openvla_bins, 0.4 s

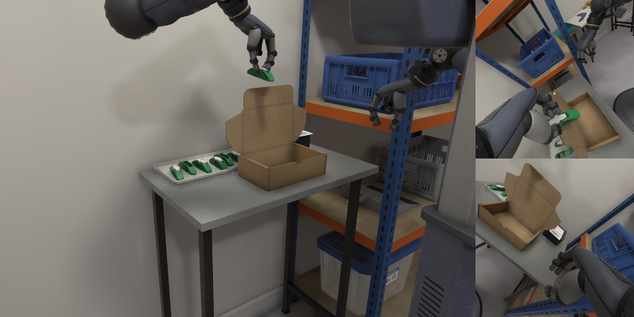R 402 -97 996, -5 92 39, -64 -33 69, 28, tips 15 25 124, 24 68 125, 6 68 125, -10 40 66, -21 39 59. L 62 -244 961, 2 96 29, -78 20 -59, 17, tips 15 -32 124, 24 -63 125, 6 -64 125, -10 -42 56, -22 -42 51. Base. Camera 395, 0 -95 -33

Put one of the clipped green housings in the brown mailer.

128 128 128 128 128 128 74 128 128 128 128 128 128 128 128 128 128 128 128 128 128 128 146 201 127 135 134 137 5 128 128 128 128 128 128 128 128 128 128 128 128 128 128 128 128 128 128
